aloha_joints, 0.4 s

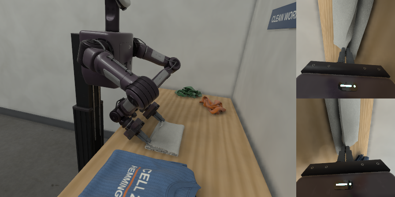R joints 74 23 -143 127 -36 -100 83, 321 -128 837, 82 0 -57, 57 0 82, 3. L joints 70 27 -135 125 -54 -99 93, 338 129 836, 82 0 -57, -57 0 -82, 4. Torso joints 760. Base. Camera 519 -890 1372, -25 90 -36, 95 29 7
[1.225, 0.464, -2.353, 2.179, -0.936, -1.730, 1.618, 0.04, 1.299, 0.399, -2.499, 2.222, -0.625, -1.748, 1.448, 0.03, 0.760, 0.000, 0.000, 0.000]

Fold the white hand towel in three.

[1.223, 0.462, -2.356, 2.176, -0.934, -1.740, 1.620, 0.19, 1.300, 0.401, -2.499, 2.224, -0.624, -1.748, 1.446, 0.22, 0.760, 0.000, 0.000, 0.000]
